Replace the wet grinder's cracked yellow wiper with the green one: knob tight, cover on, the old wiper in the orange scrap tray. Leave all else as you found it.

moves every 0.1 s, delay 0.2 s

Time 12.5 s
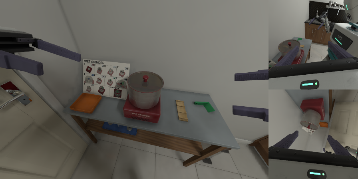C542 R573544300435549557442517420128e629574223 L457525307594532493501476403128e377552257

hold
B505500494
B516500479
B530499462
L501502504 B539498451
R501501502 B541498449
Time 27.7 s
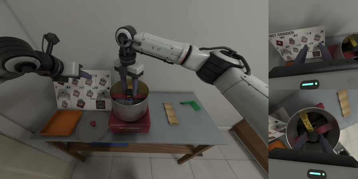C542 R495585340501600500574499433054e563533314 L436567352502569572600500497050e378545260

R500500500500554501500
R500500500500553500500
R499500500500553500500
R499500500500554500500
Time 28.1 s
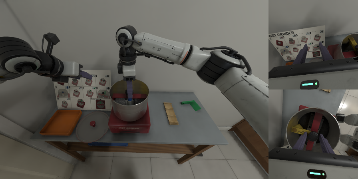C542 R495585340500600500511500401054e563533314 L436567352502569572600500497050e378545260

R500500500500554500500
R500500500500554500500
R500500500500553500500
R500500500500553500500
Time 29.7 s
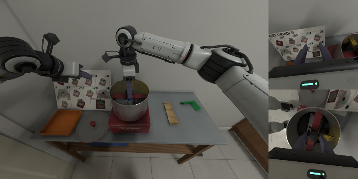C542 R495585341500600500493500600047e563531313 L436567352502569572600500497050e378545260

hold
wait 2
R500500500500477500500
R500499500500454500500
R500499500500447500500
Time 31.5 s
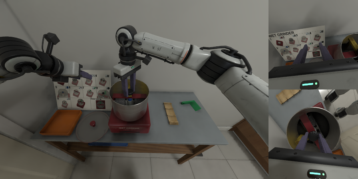C542 R495585341500600500438500422042e563532314 L436567352502569572600500497050e378545260

R501499500500447500500
R501499500500447500500
R501499500500446500500
R501499500500446500500
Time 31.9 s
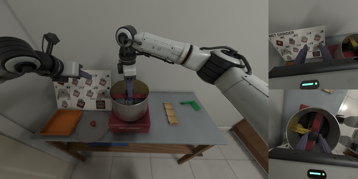C542 R495585340500600500526500403042e563532314 L436567352502569572600500497050e378545260

R501499500500446500500
R500499500500446500500
R500499500500446500500
R500499500500447500500
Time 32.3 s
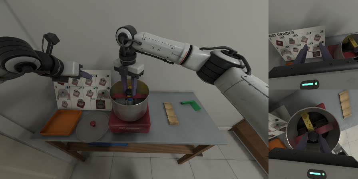C542 R495585340500600500589500454042e563533314 L436567352502569572600500497050e378545260

R500499500500447500500
R500499500500446500500
R500499500500448500512
R500499500500462500500
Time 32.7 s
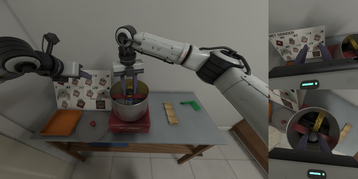C542 R495585340500600500594500534042e563533314 L436567352502569572600500497050e378545260

R500500500500481500500
R500500500500512500500
R500500500500540500500
R500500500500552500500
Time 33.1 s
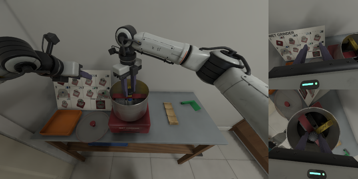C542 R495585340500600500569500573044e563533314 L436567352502569572600500497050e378545260

R500500500500554500500
R500500500500554500500
R500500500500554500500
R500500500500554500500
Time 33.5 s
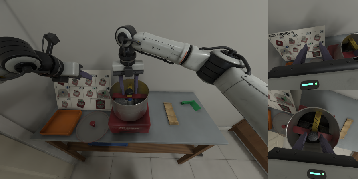C542 R495585341500600500600500500054e563532314 L436567352502569572600500497050e378545260

R500500500500554500500
R500500500500553500500
R500500500500553501500
R500500500500554501500
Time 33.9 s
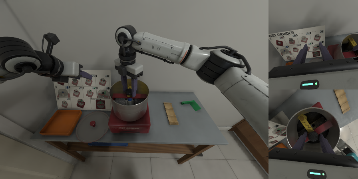C542 R495585341501600500574499433054e563532314 L436567352502569572600500497050e378545260

R500500500500554500500
R500500500500554500500
R500500500500554500500
R500500500500553500500
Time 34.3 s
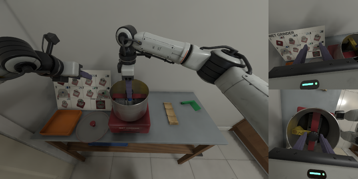C542 R495585341500600500490500400054e563532314 L436567352502569572600500497050e378545260

R500500500500553500500
R500500500500554500500
R500500500500554500500
R500499500500553500500
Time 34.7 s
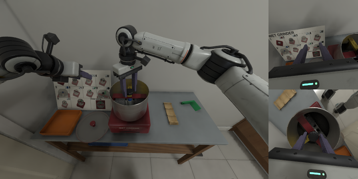C542 R495585341500600500420500440054e563532314 L436567352502569572600500497050e378545260

R500499500500553500500
R500500500500554500500
R500501500500554500500
R500500500500554500500
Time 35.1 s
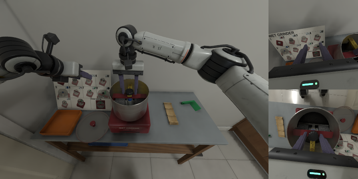C542 R495585341500600500400500508054e563531313 L436567352502569572600500497050e378545260

R500500500500554500500
R500500500500553500500
R500500500500551500478
R500500500499538500500
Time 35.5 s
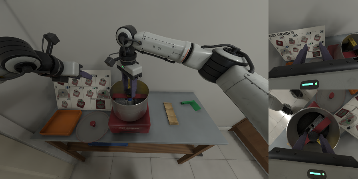C542 R495585341500600500447500585054e564531313 L436567352502569572600500497050e378545260

R500500500499523500500
R500500500500510500500
R500500500500503500500
hold
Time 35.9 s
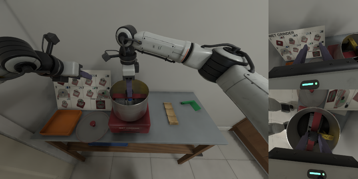C542 R495585341500600500493500600042e563531313 L436567352502569572600500497050e378545260

hold
hold
hold
R500500500500477500500
R500500500500453500500
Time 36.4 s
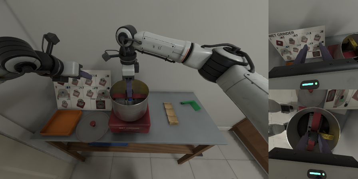C542 R495585341500600500496500600042e563531313 L436567352502569572600500497050e378545260

R500500500500446500500
R500500500500447500500
R500500500500447500500
R500500500500446500500
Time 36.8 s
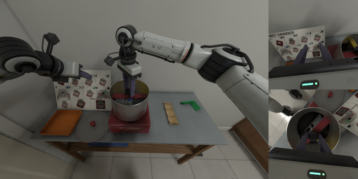C542 R495585341500600500435500576042e563531313 L436567352502569572600500497050e378545260

R500500500500446500500
R500500500500446500500
R500500500500446500500
R500500500500446500500
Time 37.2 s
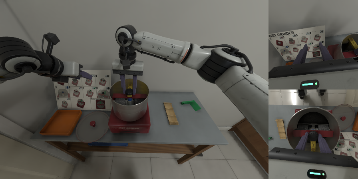C542 R495585341500600500400500504042e563531313 L436567352502569572600500497050e378545260

R500500500500446500500
R500500500500447500500
R500500500500447500500
R501500500500446500500
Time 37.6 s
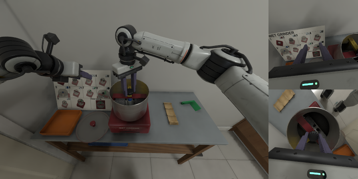C542 R495585341500600500430500429042e563532314 L436567352502569572600500497050e378545260

R501500500500446500500
R501500500500446500500
R501500500500446500500
R501500500500446500500
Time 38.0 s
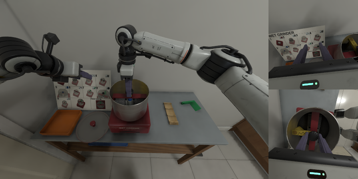C542 R495585341500600500505500400042e563532314 L436567352502569572600500497050e378545260

R501500500500447500500
R500500500500447500500
R500500500500446500500
R500500500500446500500
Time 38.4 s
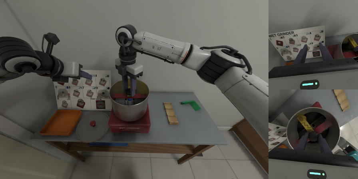C542 R495585340500600500577500436042e563532314 L436567352502569572600500497050e378545260

R500500500500446500500
R500500500500446500500
R500500500500446500500
R500500500500449500512
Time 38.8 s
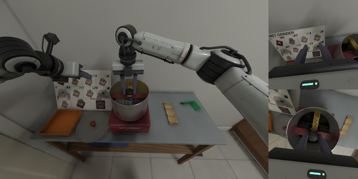C542 R495585340500600500600500504042e563532314 L436567352502569572600500497050e378545260

R500500500500462500500
R500500500500481500500
R500500500500513500500
R500500500500541500500
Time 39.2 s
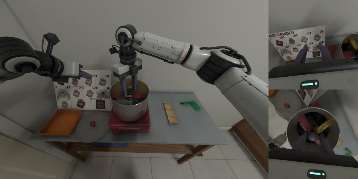C542 R495584340500600500572500569054e563532314 L436567352502569572600500497050e378545260

R500500500500552500500
R500500500500553500500
R500500500500553500500
R500500500500554500500
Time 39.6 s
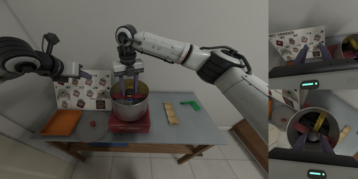C542 R495585340500600500598500520054e563532314 L436567352502569572600500497050e378545260

R500500500500554500500
R500500500500554500500
R500500500500553500500
R500500500500553501500
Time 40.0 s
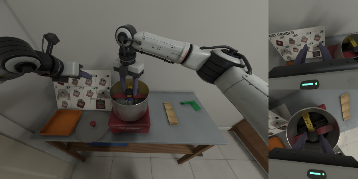C542 R495585340501600500581500441054e563532314 L436567352502569572600500497050e378545260

R500499500500554501500
R500499500500554500500
R500500500500553500500
R499500500500553500500
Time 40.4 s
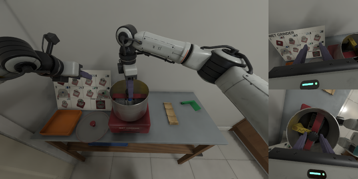C542 R495584341500600500511500401054e563532314 L436567352502569572600500497050e378545260

R500500500500554500500
R500500500500554500500
R500500500500554500500
R500500500500553500500
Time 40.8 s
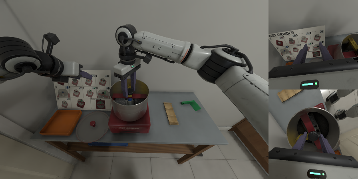C542 R495584340500600500443500418054e563531313 L436567352502569572600500497050e378545260

R500500500500553500500
R501500500500551500478
R501500500500538500500
R500500500500523500500
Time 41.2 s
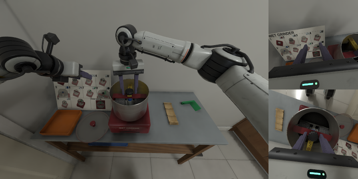C542 R495584340500600500400500497054e563531313 L436567352502569572600500497050e378545260

R499500500500511500500
R500500500500499500500
R500500500500478500500
R500500500500459499500
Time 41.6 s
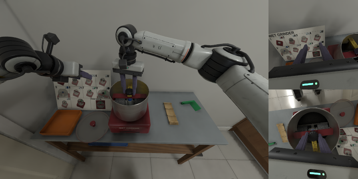C542 R495584340500600500404500527042e563531313 L436567352502569572600500497050e378545260

R500500500500451500500
R500500500500450500500
R500500500500450499500
R500500500500450500500
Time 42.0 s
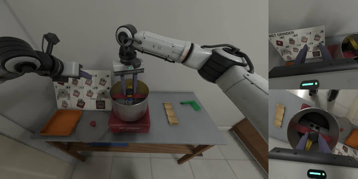C542 R495584340500600500403500476042e563531313 L436567352502569572600500497050e378545260

R500500500500449500500
R500500500500449500500
R500500500501450500500
R500500500501450500500
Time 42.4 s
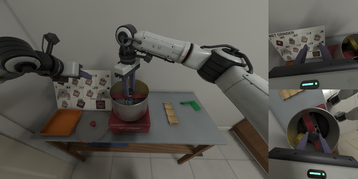C542 R495584341500600500457500410042e563531313 L436567352502569572600500497050e378545260

R500500500500450500500
R500500500500450500500
R500500500501449500500
R500500500500449500500
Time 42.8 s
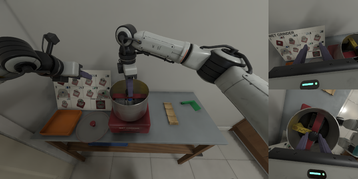C542 R495584341500600500532500405042e563532314 L436567352502569572600500497050e378545260

R500499500500450500500
R500499500500450500500
R500499500500450500500
R500499500500450500500
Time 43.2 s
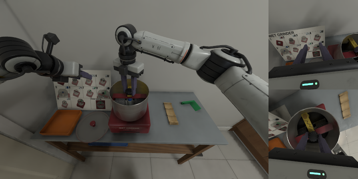C542 R495584341500600500589500455042e563532314 L436567352502569572600500497050e378545260

R500499500500450500500
R500499500500450500500
R500499500500450500500
R500499500500453500500
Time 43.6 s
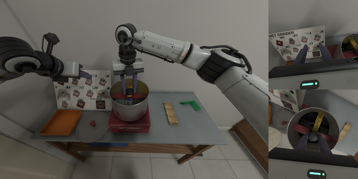C542 R495584341500600500598500521042e563532314 L436567352502569572600500497050e378545260

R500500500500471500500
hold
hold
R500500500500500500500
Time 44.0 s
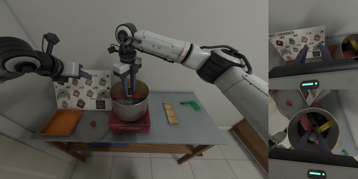C542 R495583341500600500565500576042e563532314 L436567352502569572600500497050e378545260

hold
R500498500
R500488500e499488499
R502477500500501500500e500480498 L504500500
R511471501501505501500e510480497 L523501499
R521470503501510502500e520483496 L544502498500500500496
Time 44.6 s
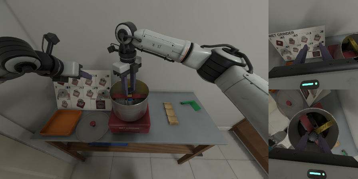C542 R495583340500600500565500576042e563530313 L436567352502569572600500497050e378545260

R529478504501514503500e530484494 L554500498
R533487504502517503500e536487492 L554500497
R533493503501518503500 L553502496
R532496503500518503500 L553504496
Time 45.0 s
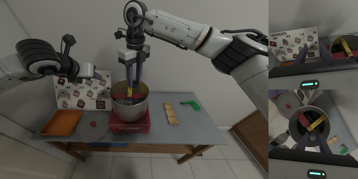C542 R501571341498600502573500568042e571522311 L449568352502570572600500497050e387545271

R532500503500518502500 L553506497
R531503502500517501500 L552508497
R529507502500517501500 L552511496
R527512501499518501500 L548513496
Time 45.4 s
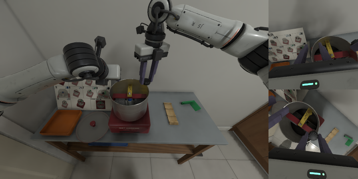C542 R516568343494600505589503545042e586521308 L473569350502570572600500497046e405545285

R526518500499518500500 L529508498
R524522500499518499500
R520527499498517499500 L499500500
R519532498498517499500
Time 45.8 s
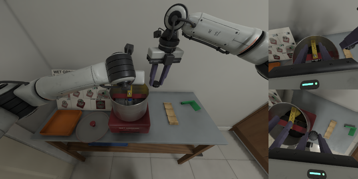C542 R530573344494600506599505516042e597525304 L495574349502570572600500498046e421546292

R517537497498518499500
R515541497498518498500e510513495
R512543497498517498500e508514496
R510545497498517499500e507520497
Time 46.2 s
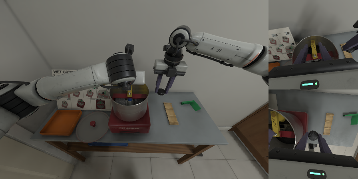C542 R538585343497600505600504492042e604531301 L495574349502569572600500497046e421546292

R509546497499518499500
R508545497499518499500
R507544497499517500500
R507543498499517500500
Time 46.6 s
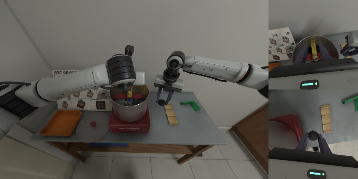C542 R543606342500600502594501465042e606540300 L495575349502569572600500497046e421547292

R506541498500515501500
R504540499500511501500
R503537500500506500500
R501532500
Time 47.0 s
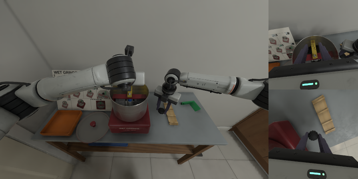C542 R546628340501600500579499439042e607548298 L495575349502569572600500497046e421547291

R500519500
hold
hold
hold
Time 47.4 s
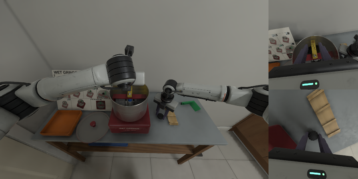C542 R547642340501600500576499435042e606554298 L495575349502569572600500497046e421547291

R500500500
R500503500500500501500 L500510503500499500500
R500508500 L500527507500498500500
R500509501 L500534511500498500500
